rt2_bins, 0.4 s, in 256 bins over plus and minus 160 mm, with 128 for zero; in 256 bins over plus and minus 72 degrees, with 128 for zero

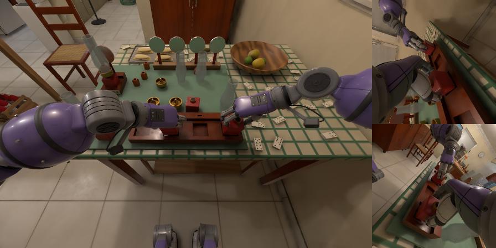R 444 -169 98, 17 14 -98, 2 99 14, 51, tips 15 13 124, 23 78 126, 6 79 125, -10 43 55. L 444 61 98, 53 1 -85, -5 100 -2, 52, tips 14 -14 124, 24 -81 126, 6 -81 125, -10 -43 56. Base. Head 0 56. Camera 175 0 483, 56 0 -83, 0 -100 0

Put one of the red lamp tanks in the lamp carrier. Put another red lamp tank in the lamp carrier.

0 126 126 123 125 132 128 159 128 128 128 128 128 128 128 128 128 128 128 128 126 130 123 131 131 128 157 129 129 129 128 128 128 128 128 128 128 128 128 128 128 128 128 128
